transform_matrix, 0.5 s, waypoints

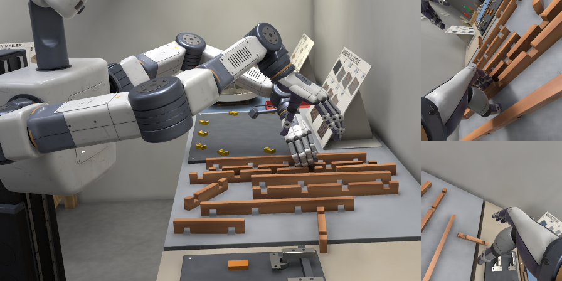R 618 92 233, 0 0 -100, 100 0 0, 96, tips 15 -12 123, 21 106 124, 4 106 125, -13 107 122, -28 104 102. L 530 448 29, 29 -3 -96, -26 96 -11, 51, tips 15 -14 124, 21 -80 126, 4 -80 125, -12 -81 122, -27 -83 109. Base. Camera 807 -1104 598, -32 90 -30, 95 32 -6
right matrix: 0.000 1.000 0.000 0.618 1.000 0.000 0.000 0.092 0.000 0.000 -1.000 0.233; gripper: 0.096; thumb: 0.015 -0.012 0.123; index: 0.021 0.106 0.124; middle: 0.004 0.106 0.125; ring: -0.013 0.107 0.122; little: -0.028 0.104 0.102
left matrix: -0.921 -0.257 0.294 0.530 -0.279 0.960 -0.033 0.448 -0.274 -0.112 -0.955 0.029; gripper: 0.051; thumb: 0.015 -0.014 0.124; index: 0.021 -0.080 0.126; middle: 0.004 -0.080 0.125; ring: -0.012 -0.081 0.122; little: -0.027 -0.083 0.109
base: 0.000 0.000 0.000

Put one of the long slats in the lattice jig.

left matrix: -0.920 -0.261 0.292 0.530 -0.277 0.961 -0.014 0.448 -0.277 -0.094 -0.956 0.028; gripper: 0.031; thumb: 0.015 -0.023 0.124; index: 0.021 -0.071 0.125; middle: 0.004 -0.071 0.125; ring: -0.012 -0.072 0.122; little: -0.027 -0.074 0.109
